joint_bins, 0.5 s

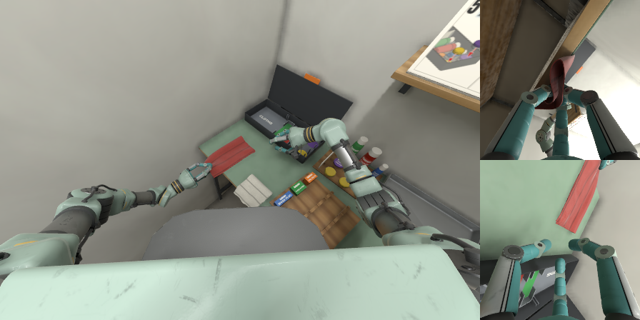R joints 28 32 -21 85 96 -82 -4, 574 -192 903, 35 64 -68, 62 39 68, 32, tips 0 -24 147, 21 12 147, -20 12 147. L joints 44 33 -110 58 -104 -68 89, 520 121 812, 59 -81 0, 73 53 44, 0, tips 0 5 147, 5 -8 148, -7 0 147. Torso joints 469. Base. Head -3 56. Camera 97 -4 1492, 55 -3 -83, -5 -100 0

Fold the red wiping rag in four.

128 128 128 128 128 128 128 58 128 128 128 128 128 128 128 128 128 141 160 138 210 155 188 33 77 128 128 128 128 128 128 128 128 128 128 128 128 128 128 128
